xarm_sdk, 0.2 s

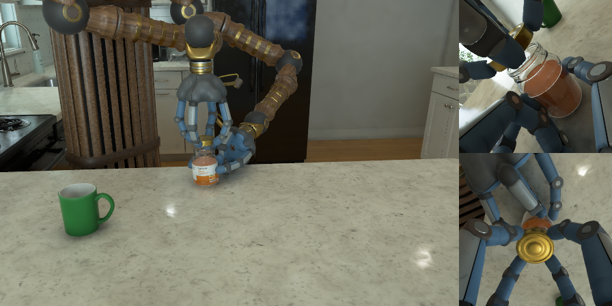R 506 -112 132, 1 0 -100, 37 -93 0, 52, tips 0 -38 178, 37 0 178, 1 34 178, -35 0 178. L 534 -98 46, 21 -95 -22, -97 -23 5, 63, tips 0 68 186, -24 0 111, 2 -15 178, 19 -3 145. Camera 1245 -858 468, -61 71 -34, 76 65 0
right.set_servo_cartesian([505.8, -112.2, 131.7, 179.8, -0.4, 21.7])
right.set_gripper_position(228)
right.move_thumb(0.0, -37.9, 178.1)
right.move_index(37.5, 0.5, 178.3)
right.move_middle(0.7, 34.2, 177.9)
right.move_ring(-35.3, 0.5, 178.2)
left.set_servo_cartesian([534.2, -97.9, 46.3, 166.4, -76.9, -63.6])
left.set_gripper_position(274)
left.move_thumb(0.0, 67.8, 185.7)
left.move_index(-24.1, 0.3, 110.6)
left.move_middle(1.8, -14.8, 178.4)
left.move_ring(19.3, -2.9, 144.9)

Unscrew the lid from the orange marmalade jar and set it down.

right.set_servo_cartesian([505.9, -112.3, 131.8, 179.8, -0.4, 21.7])
right.set_gripper_position(162)
right.move_thumb(1.0, -5.5, 160.0)
right.move_index(-8.7, -7.0, 149.3)
right.move_middle(0.2, -5.8, 153.8)
right.move_ring(6.6, -0.9, 153.2)
left.set_servo_cartesian([533.7, -98.3, 44.3, 168.1, -76.6, -65.2])
left.set_gripper_position(341)
left.move_thumb(0.0, 76.4, 186.9)
left.move_index(-26.2, 0.0, 113.0)
left.move_middle(1.8, -22.7, 179.4)
left.move_ring(21.7, 5.1, 138.3)
